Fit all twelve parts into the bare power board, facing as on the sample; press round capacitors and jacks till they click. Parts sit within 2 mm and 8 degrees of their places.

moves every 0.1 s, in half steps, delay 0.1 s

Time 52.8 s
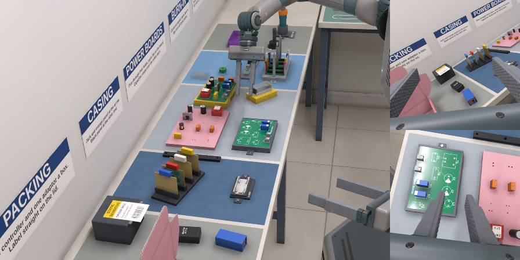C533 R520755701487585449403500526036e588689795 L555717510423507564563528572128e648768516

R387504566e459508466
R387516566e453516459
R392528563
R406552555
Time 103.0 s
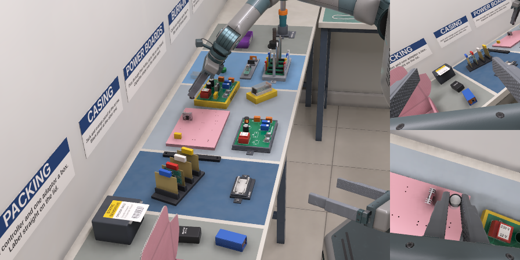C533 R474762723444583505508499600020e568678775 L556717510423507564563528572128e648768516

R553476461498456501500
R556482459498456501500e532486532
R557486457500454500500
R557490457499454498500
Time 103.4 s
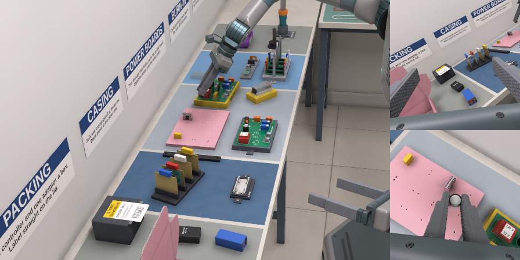C533 R483758715445583489480500598020e575676782 L556717510423507564563528572128e648768516

R558494459499456498500
R558496459500456500500
R560498458500456500500
R560498458500454500500e515494513
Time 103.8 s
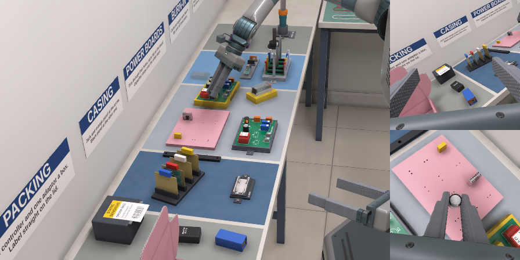C533 R495757706451583473451499587020e580674787 L555717510423507564563528572128e648769516

R561500460499454498500e510494509
R563502459499456498500e511496510
R563504459499456498500e509506509
R563506459500456500500e505508506
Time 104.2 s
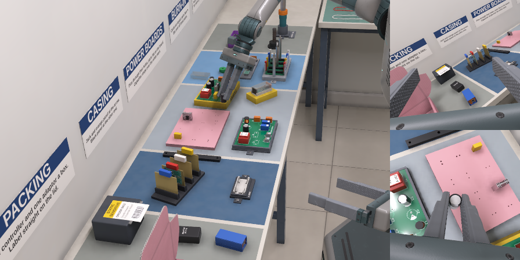C533 R504757700460583462431500573020e582674788 L555717510423507564563528572128e648768516

R561508460498454501500e501510502
R562514462500454500500
R561522464499456498500
R557530466499456498500
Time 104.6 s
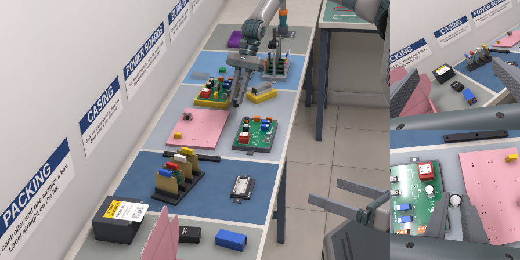C533 R515759692472583452414499550020e583675789 L556717510423507564563528572128e648768516

R549548472500460500500
R539564478500466500500
R525570487500478500500
R513560494
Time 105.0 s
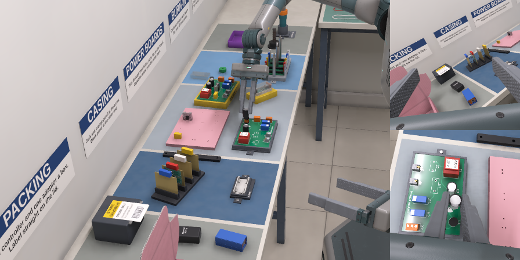C533 R523769687484583447404500529020e581682788 L555717510423507564563528572128e648768516

R504538500
hold
hold
hold
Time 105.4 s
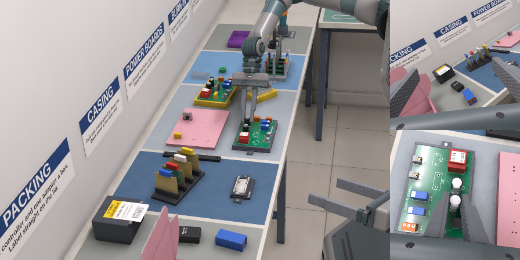C533 R524775687485583447404500526020e579687787 L555717510423507564563528572128e648768516

R503502503
R503508503e497500497
R503510503
R501508502
R501508502
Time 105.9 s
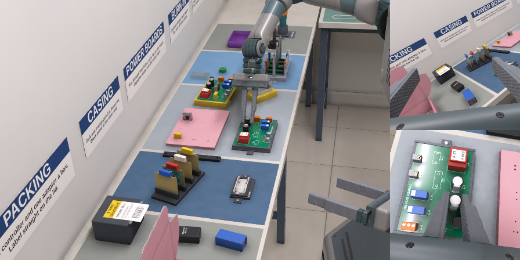C533 R524777687485583447404500526020e579687787 L555717510423507564563528572128e648768516

R503506501
R503508501
R503508501
hold
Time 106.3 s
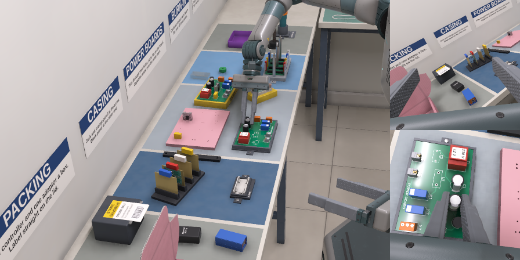C533 R524778687485583447404500526020e579688787 L555717510423507564563528572128e648768517

hold
hold
R501510502
R501514502500500500500
R503518501
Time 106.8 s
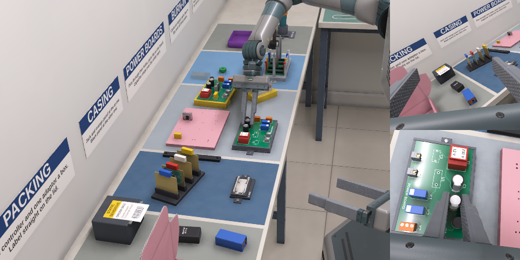C533 R524778687485583446404500526020e579688787 L556717510423507564563528572128e648768517

R503522503
R503528503
R503532503
hold
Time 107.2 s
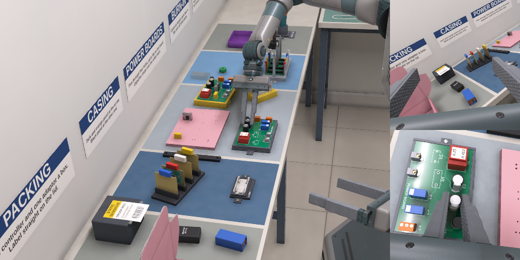C533 R524779687485582445404500526020e579689787 L556717510423507564563529572128e648768517

hold
hold
R503522503
R503514503
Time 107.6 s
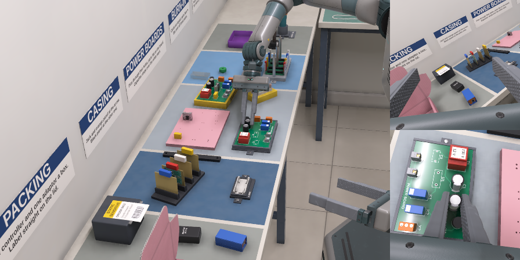C533 R524779687485582445404500526020e579689787 L556717510423507564563529572128e648768517

R503508501
R503500501504500498512
hold
hold
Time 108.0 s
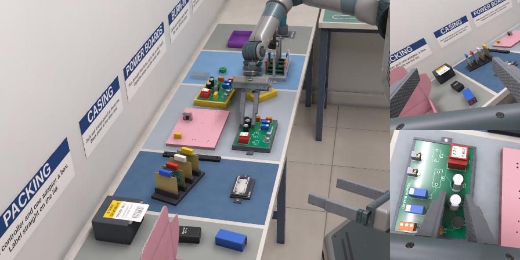C533 R524779687485583446404500526032e579689787 L555718510423507564563528572128e648768517

hold
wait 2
R501498502
hold
hold
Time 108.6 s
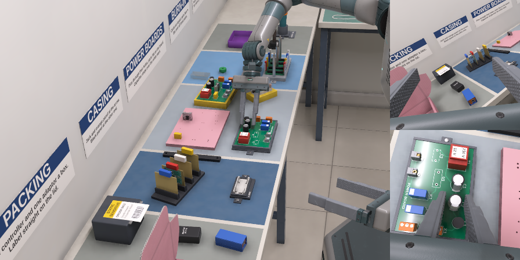C533 R524779687486583447404500526032e579689787 L555717510423507564563528572128e648768517

hold
R503478501
R501454502498502501500
R492426501498512501500e510454507
R482414499500526500500e504442498
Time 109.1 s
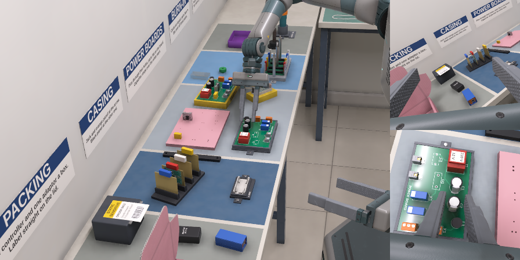C533 R524774687485583446404500527032e579687787 L555717510423507564563528572128e648768517

R465420496500536500500e495442489
R453436493500542500494
R441456491500546500500
R433466493500548500500
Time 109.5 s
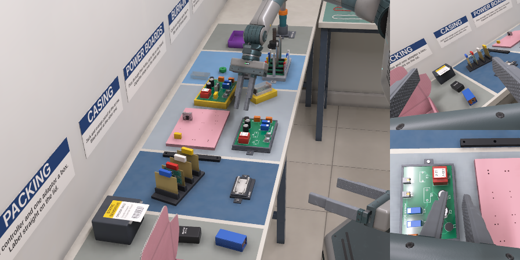C533 R517761686473583451412500548026e579677787 L556717510423507564563528572128e648768517

R429474492500548500500
R427482493500548500500
R428488491499546503500e458494451
R428492491499546503500e457498447
